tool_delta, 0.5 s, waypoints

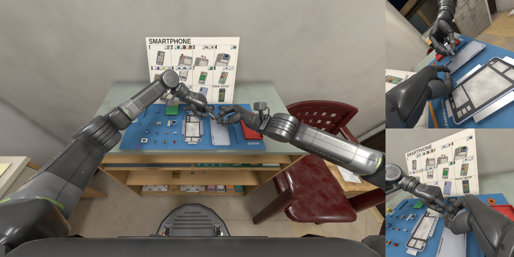R 112 424 370, -79 61 9, 10 -3 100, 3, tips 15 38 124, 24 56 125, 6 55 125, -10 43 56, -22 41 51. L 35 479 441, 16 99 -2, -98 16 9, 0, tips 32 -78 94, 29 -110 121, 5 -40 64, -10 -37 59, -22 -37 55. Base. Head 0 50. Camera 495, 0 79 61, 100 0 0

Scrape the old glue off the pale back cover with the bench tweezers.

R498466496500500500497t502516494i497492497m499493497r500500500l500500500 L501501504498500500500t501501500i499507502m500500500r500500500l500500500 B500500500 E499499
